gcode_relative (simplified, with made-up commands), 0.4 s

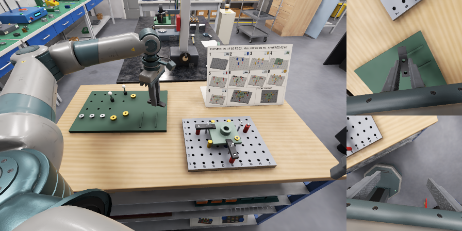R 453 -260 223, 0 0 -100, 0 -100 0, 128. L 555 393 108, 0 0 -100, -99 -16 0, 22. Base. Head 31 45. Camera 125 43 568, 61 36 -71, 51 -86 0

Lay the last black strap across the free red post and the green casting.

T2 G91 G1 X11.1 Y-39.9 Z11.8 A0.1 B0.0 C-16.5 S0.0
